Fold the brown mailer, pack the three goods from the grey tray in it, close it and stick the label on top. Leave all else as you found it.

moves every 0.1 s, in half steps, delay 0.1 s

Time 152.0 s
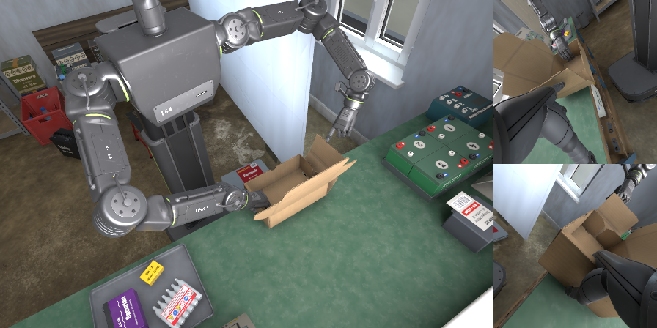C549 R491709382501600500584499554005t513532604i517549604m503550604r490551601l477550591e420625331 L565682437507599509563488577080t515526596i526377578m504466554r492468549l483471549e541602504

L449486424495522506500i497497495l500497498
L444500427494518506500i493498498
L436518436498512501500i491499498
L433530445505506494500i492499498
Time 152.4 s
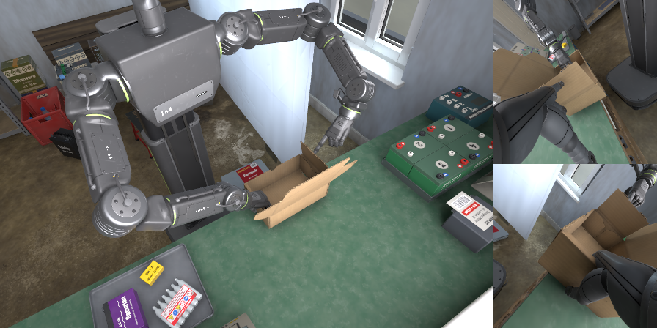C549 R491709382501600500584499554005t513532604i517549604m503550604r490551601l477550591e421625331 L556680424506600505573492568080t515526596i522375575m504466554r492468549l482468546e544607498

L438548456509502489500i496502503
L450560467511500488500i502506508
L469546480508498491500i508507509
L484524490i510507508
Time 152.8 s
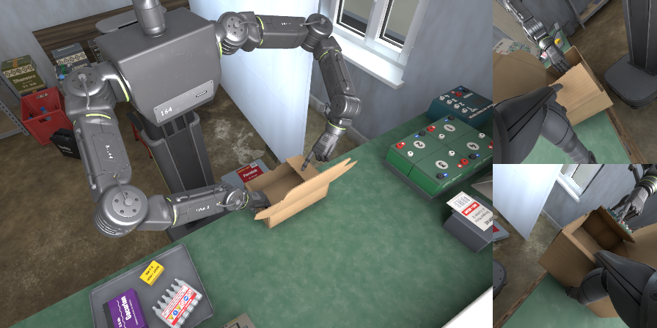C549 R491709382501600499584500554005t513532604i517549604m503550604r490551601l477550591e421625331 L546689417511599511574484566080t515526596i518377579m504466554r492468549l482468546e545613492

Li510507507
Li509507505
Li505504503
Li499500499
